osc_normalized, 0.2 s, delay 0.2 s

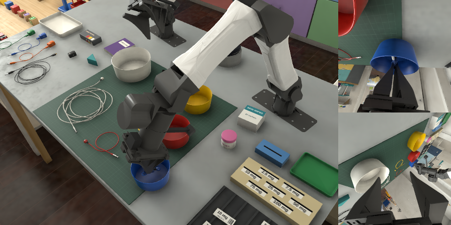R 207 -150 132, 46 61 -64, -26 79 56, 75. L 518 238 38, 50 -8 -86, 17 99 0, 4. Camera 715 651 689, -39 -59 -71, -79 61 -7

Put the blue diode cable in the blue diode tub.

[0.000, 0.000, 0.000, 0.000, 0.000, 0.000, -1.00, 0.005, -0.001, -0.020, -0.001, -0.005, 0.000, 0.96]
